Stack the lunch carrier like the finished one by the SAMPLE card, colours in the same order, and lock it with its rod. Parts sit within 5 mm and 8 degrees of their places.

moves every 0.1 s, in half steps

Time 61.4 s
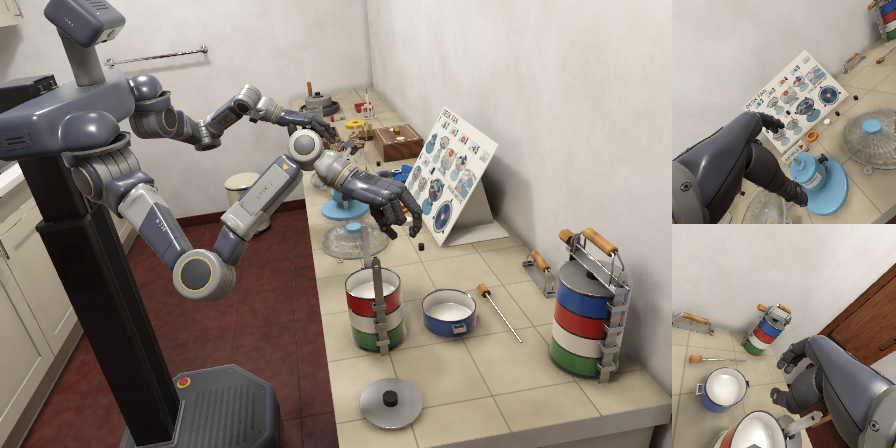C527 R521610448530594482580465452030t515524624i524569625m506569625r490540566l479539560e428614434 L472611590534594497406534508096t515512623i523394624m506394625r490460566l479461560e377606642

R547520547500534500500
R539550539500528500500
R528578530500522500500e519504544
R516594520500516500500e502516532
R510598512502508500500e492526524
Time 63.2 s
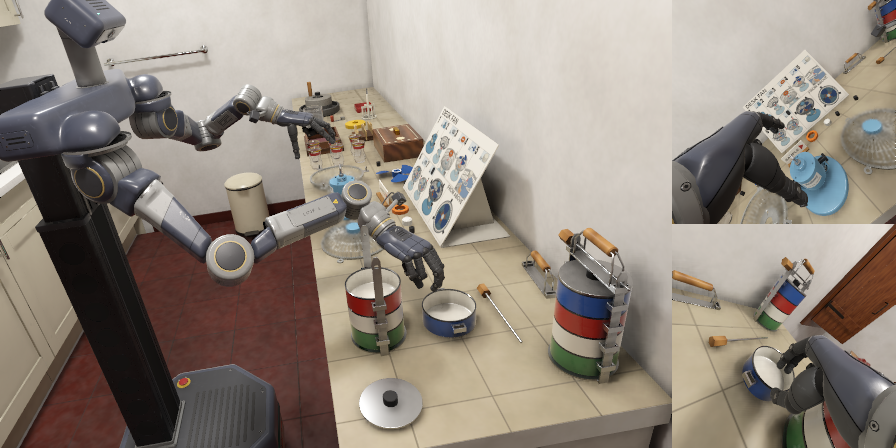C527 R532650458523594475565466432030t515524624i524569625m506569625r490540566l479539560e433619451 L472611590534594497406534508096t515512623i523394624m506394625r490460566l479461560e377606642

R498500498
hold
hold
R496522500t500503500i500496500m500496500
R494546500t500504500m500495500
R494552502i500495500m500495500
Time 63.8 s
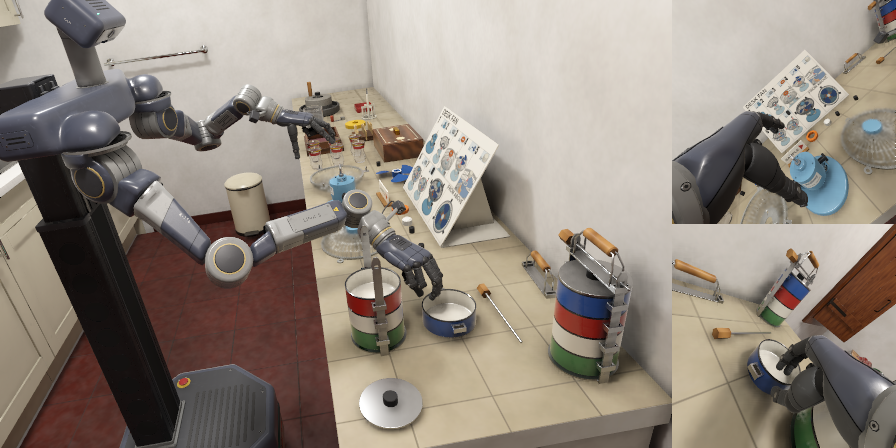C527 R531656458523594475565466432023t515527624i524566625m506566625r490540566l479539560e432621452 L472611590534594497406534508096t515512623i523394624m506394625r490460566l479461560e377606642

R496546500t500503500m500497500
R498534500i500499500
R498520500t500509498i499496499m500496498r500500498l500500498
Rt500501500i500499500m500499500r500499500l499500500
R498502498t500507498i500496499m500496499r500500499l500500499
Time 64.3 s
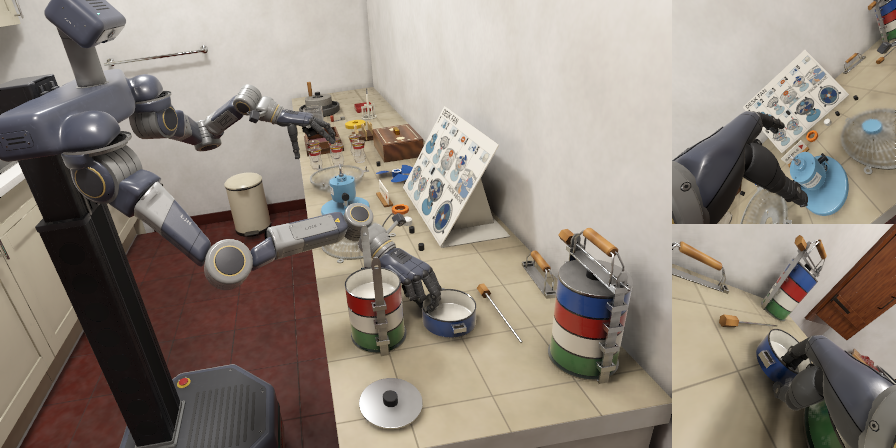C527 R531663459523594475565466432013t515533623i523562625m506561625r490540565l478539559e431623454 L472611590534594497406534508096t515512623i523394624m506394625r490460566l479461560e377606642

Rt500496501i501502501m500502501r500500501l500500501
Rt500497501
Rt500503501i498496500m498495500
Rt501511498i497491497m498492496
R498498500t501513498m499492496
Rt502513497i499491497m500492496
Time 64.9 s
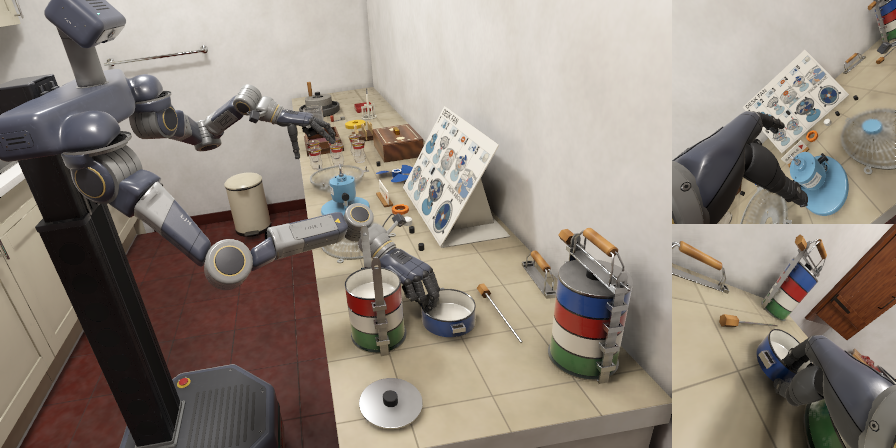C527 R531664459523594475565466432001t516539623i521555623m504556623r490540566l479539559e431623454 L472611590534594497406534508096t515512623i523394624m506394625r490460566l479461560e377606642

Rt502513496i500492496m500492495
Rt502516494
Rt501517494i499492496
hold
Rm500494497
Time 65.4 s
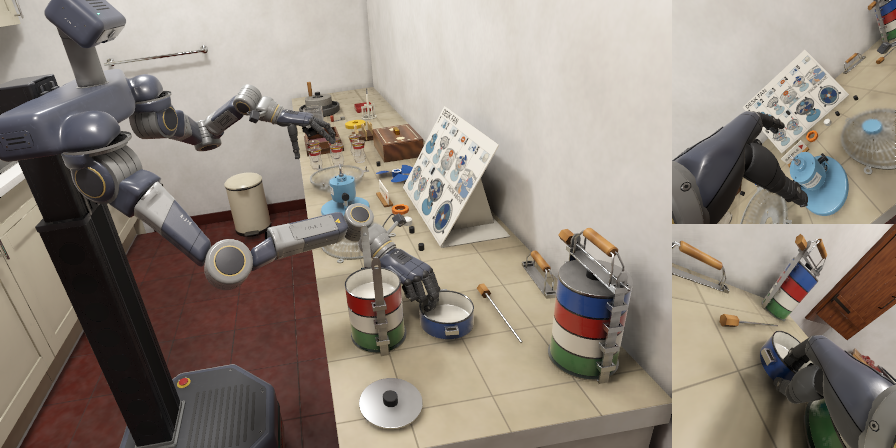C527 R531664459523594475565466432000t517541624i521556623m504555622r490540566l479539559e431623454 L472611590534594497406534508096t515512623i523394624m506394625r490460566l479461560e377606642

Rt501515494
hold
hold
R498466500
R498432500e512482488
R498408498e516474484
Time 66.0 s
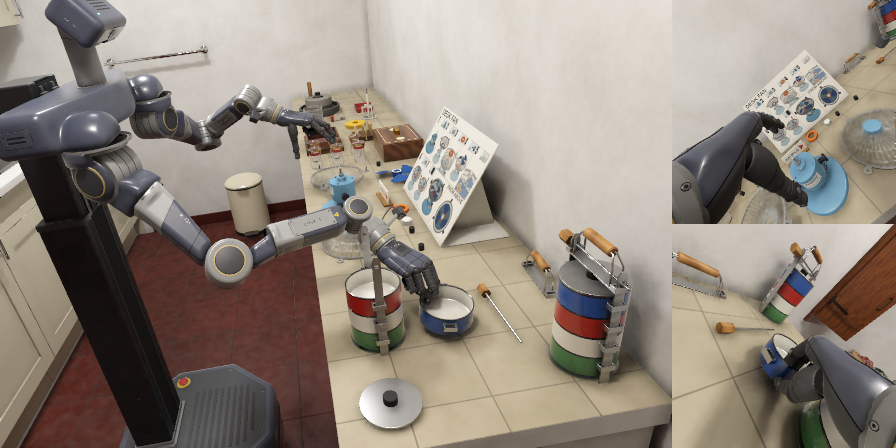C527 R531657459523594475565466432000t517541623i521557624m503555622r490540566l479539559e431621452 L472611590534594497406534508096t515512623i523394624m506394625r490460566l479461560e377606642

R500394498500498498500e518472486
R500390498498496498500e520470488
R496392500498496498500e522468488
R482394498498496498500e516472484
R466396494496496498500e506478480
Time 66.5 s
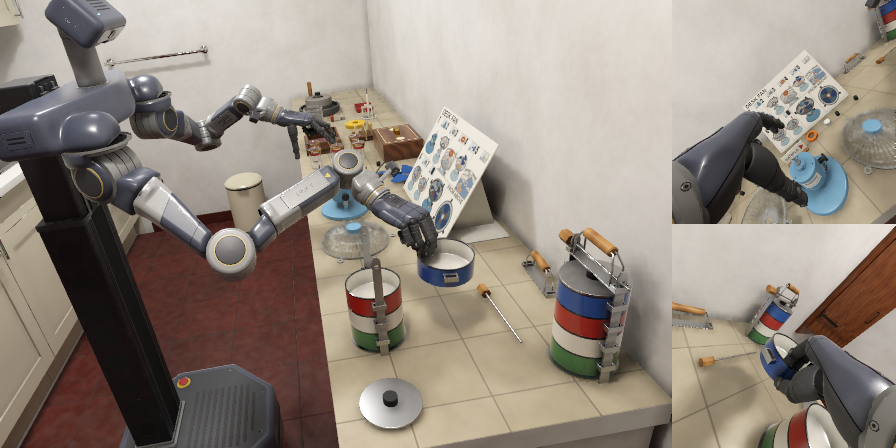C527 R530628459526593475566464434000t517541623i521557624m503555622r490540566l479539559e436614447 L472611590534594497406534508096t515512623i523394624m506394625r490460566l479461560e377606642

R450404493496496498500e498486476
R436412493498496496500e494492474
R426420491498496498500e490494472
R420426489498496498500e490494472
R416432489498496498500e492492476
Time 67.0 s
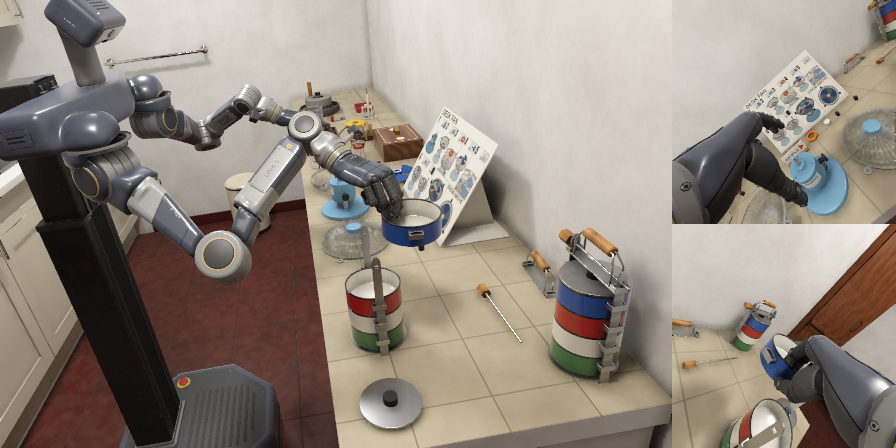C527 R513604456529592474568461438000t517541623i521557624m503555622r490540566l479539559e434611440 L472611590534594497406534508096t515512623i523394624m506394625r490460566l479461560e377606642

R414440489e492494476
R418472491498498498500e480508478
R430510493498496498500
R456536495
R484544496
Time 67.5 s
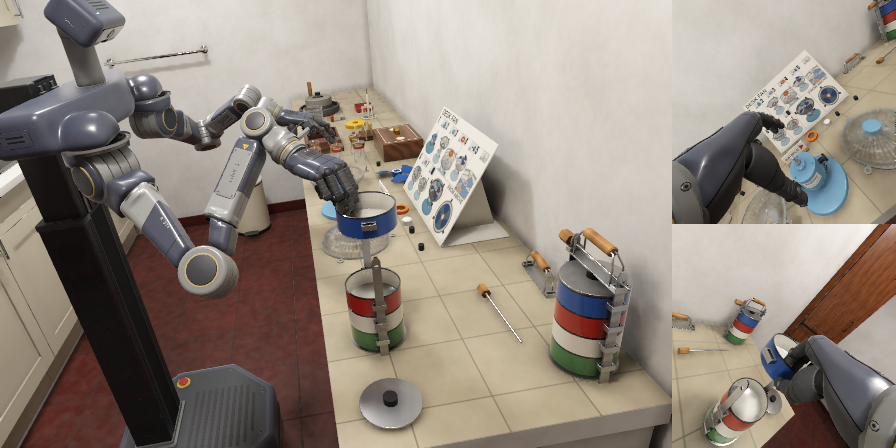C527 R494600454532591474569459441000t517541623i521557624m503555622r490540566l479539559e427616435 L472611590534594497406534508096t515512623i523394624m506394625r490460566l479461560e377606642

R498530500
R500510500
R498500500498500500500
hold
hold
